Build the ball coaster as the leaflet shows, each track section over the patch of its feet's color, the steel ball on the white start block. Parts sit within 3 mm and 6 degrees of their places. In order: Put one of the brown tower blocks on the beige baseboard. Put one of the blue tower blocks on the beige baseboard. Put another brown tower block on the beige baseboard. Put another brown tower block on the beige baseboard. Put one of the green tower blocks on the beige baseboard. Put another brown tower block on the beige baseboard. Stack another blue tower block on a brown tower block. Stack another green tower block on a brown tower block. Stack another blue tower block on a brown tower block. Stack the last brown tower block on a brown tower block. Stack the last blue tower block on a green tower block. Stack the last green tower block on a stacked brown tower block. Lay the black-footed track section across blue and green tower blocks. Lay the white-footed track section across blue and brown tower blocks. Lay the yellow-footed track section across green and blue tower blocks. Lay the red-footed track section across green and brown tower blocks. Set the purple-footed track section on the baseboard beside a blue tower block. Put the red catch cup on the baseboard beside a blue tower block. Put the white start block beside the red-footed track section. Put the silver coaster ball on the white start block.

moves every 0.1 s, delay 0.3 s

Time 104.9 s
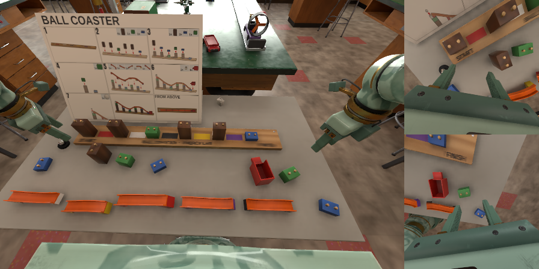C554 R587592309500600500592500540050e635541255 L377607331513598513570500429072e365544252 E501554

L471512485498517505500
L471513485498517505500
L472514486499517505500
L473515486499517505500
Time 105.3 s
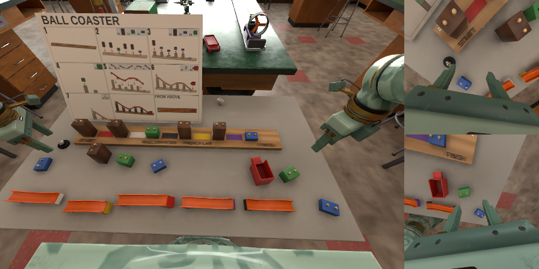C554 R587592309500600500592500540050e635541255 L364613324510599505549499413072e365544250 E501554

L475516487499517505500
L479518490499515504500
L487519494500509503500
L494517497
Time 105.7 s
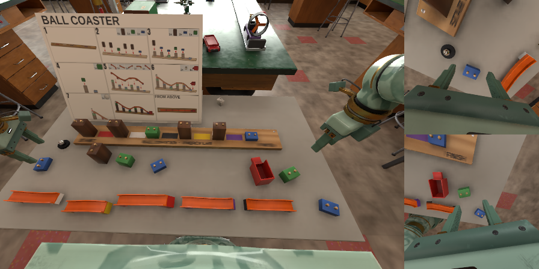C554 R587592309500600500592500540050e635541255 L352619318504600501524500403072e364544249 E501554

L499509498500501501500
L500502499
L500500500500500500500
hold
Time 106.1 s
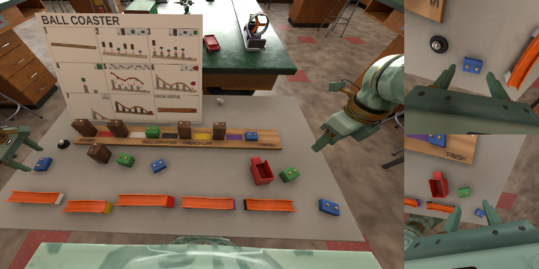C554 R587592309500600500592500540050e635541255 L345627315500600500510500400072e365547250 E501554

L500499500
hold
hold
hold
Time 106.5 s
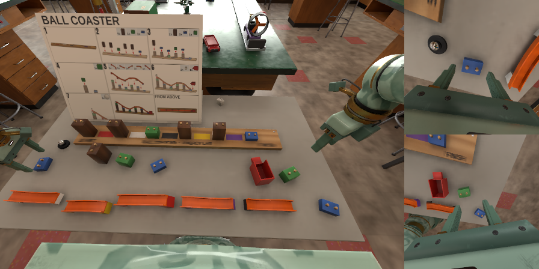C554 R587592309500600500592500540050e635541255 L345628315500600500509500400072e365547250 E501554

L501504499
L501510499
L501515499
L501516500499500500500
L501514500
L500510500
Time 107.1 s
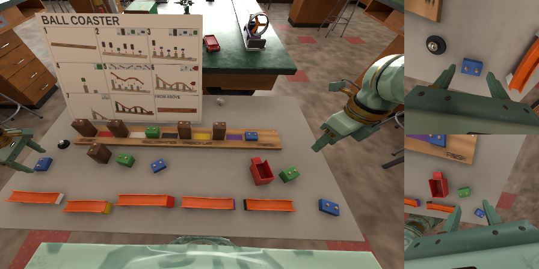C554 R587592309500600500592500540050e635541255 L345630314500600500509500400072e365548250 E501554

L500505499
hold
hold
L500500500500500501464
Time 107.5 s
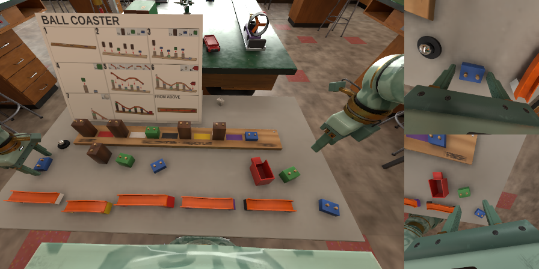C554 R587592309500600500592500540050e635541255 L346636314500600499509499400072e366552252 E501554

hold
hold
L500499500
hold
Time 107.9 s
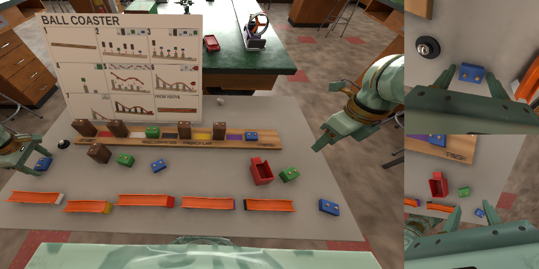C554 R587592309500600500592500540050e635541255 L346637314499600499509499400070e366552252 E501554

hold
L500491500
L502482500
L508477503500495499500
L516475508500489499500
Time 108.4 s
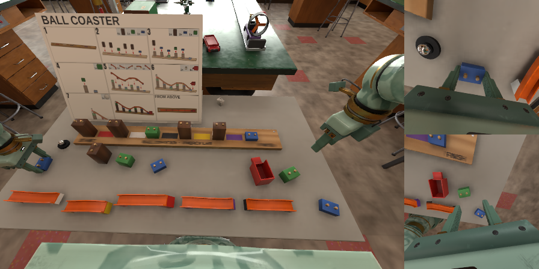C554 R587592309500600500592500540050e635541255 L346637314499600499509499400050e366552252 E501554

L522477511500485500500
L526481513500483500500
L527484514500482499500
L528485514500482499500
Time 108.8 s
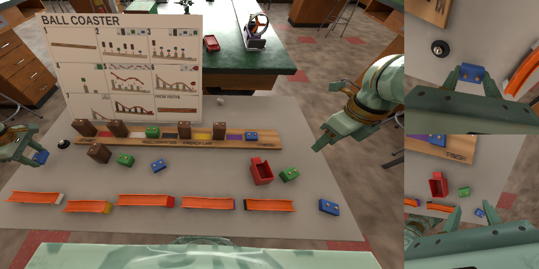C554 R587592309500600500592500540050e635541255 L351626317499600499520499402050e365548251 E501554

L529485514500482499500
L528485514500482500500e503499511
L528485514500482500500
L529485514500482499500
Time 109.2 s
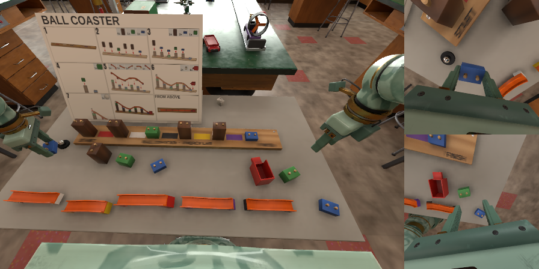C554 R587592309500600500592500540050e635541255 L363619323500600499546499411050e366547253 E501554

L528486514500482499500
L528486514500482500500
L529486514500482500500
L528485514500482500500
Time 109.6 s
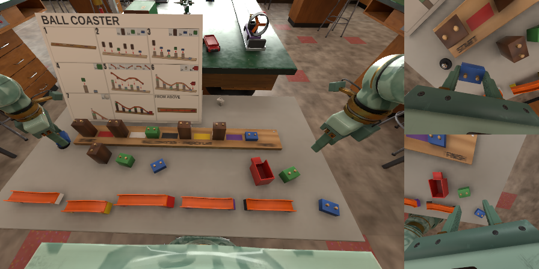C554 R587592309500600500592500540050e635541255 L375613330500600500569500428050e367547258 E501554

L528485514500482499500
L529486515500482499500
L529487515500482500500
L529487514500482500500
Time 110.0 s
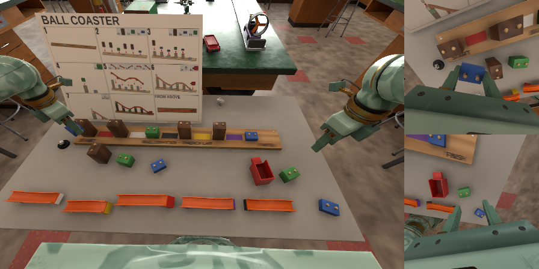C554 R587592309500600500592500540050e635541255 L388606336500600500586500449050e370548265 E501554

L529489515500482499500
L530494515500483499500
L528503514500485500500
L523512512500487500500
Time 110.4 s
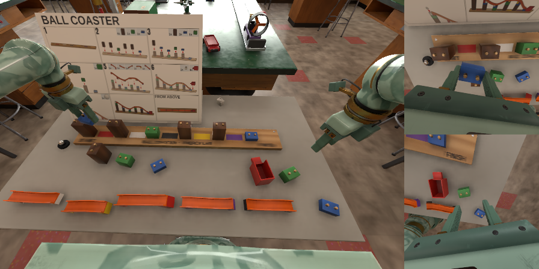C554 R587592309500600500592500540050e635541255 L401601343500600500597500475050e375548274 E501554

L514516507
L505517502501498500500
L501511499
hold
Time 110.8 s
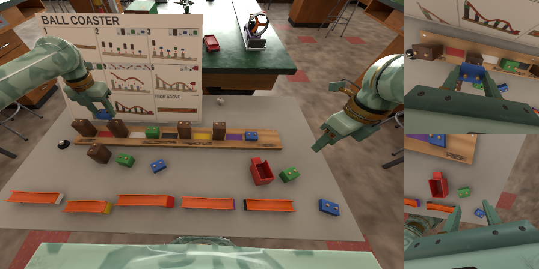C554 R587592309500600500592500540050e635541255 L412603349500600499600500497050e382549283 E501554

hold
hold
hold
L500503501499500500500
L500507501
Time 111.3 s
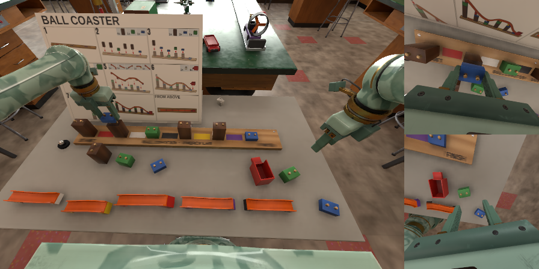C554 R587592309500600500592500540050e635541255 L412607349500600500600500497050e383552283 E501554

L500507501499500500500
L500505500
L501505499
L501506500
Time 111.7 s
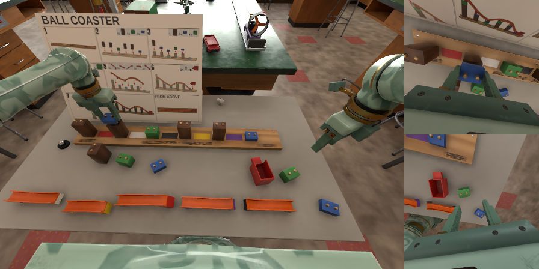C554 R587592309500600500592500540050e635541255 L412609349500600499600500497050e383552284 E501554

L500505500
L499504499
L499502499
hold
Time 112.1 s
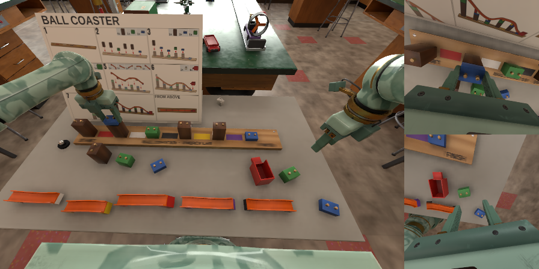C554 R587592309500600500592500540050e635541255 L413612350500600498600500497050e384553284 E501554

hold
L500501500500500499514
hold
hold
hold
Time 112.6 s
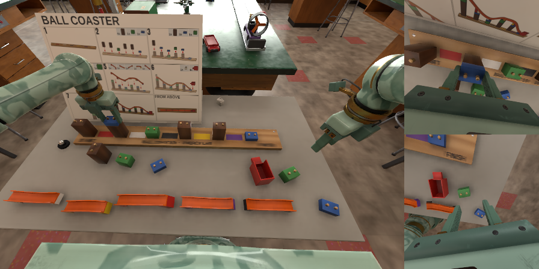C554 R587592309500600500592500540050e635541255 L412613350500600499600500497050e384554284 E501554

L500498499
hold
hold
L500500500
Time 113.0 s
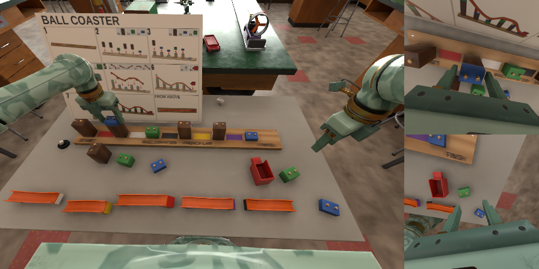C554 R587592309500600500592500540050e635541255 L413613350501600499600499497064e384554284 E501554

hold
L500498499
L500492499
L500485498
L502478490500503500500
L504474480500507501500
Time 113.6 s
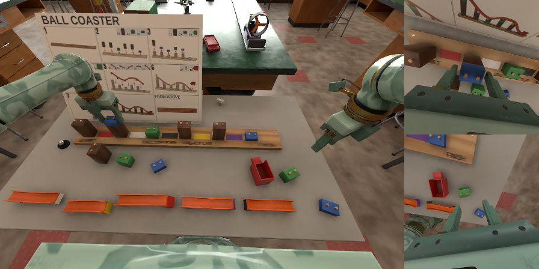C554 R587592309500600500592500540050e635541255 L413612349501600499600499497064e384554283 E501554

L506475469500511500500
L508480460500514500500
L509483456500515500500
L509485455499515500500
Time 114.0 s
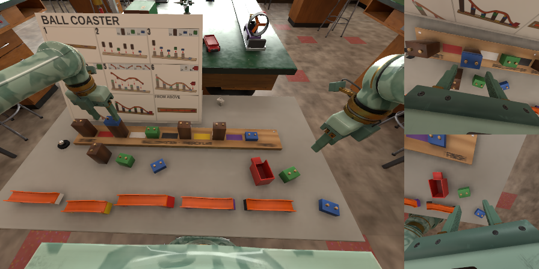C554 R587592309500600500592500540050e635541255 L414602344500600499599500490064e381550281 E501554

L508486458499515500500
L507488462499513500500
L506491471499510500500
L504494481499507500500
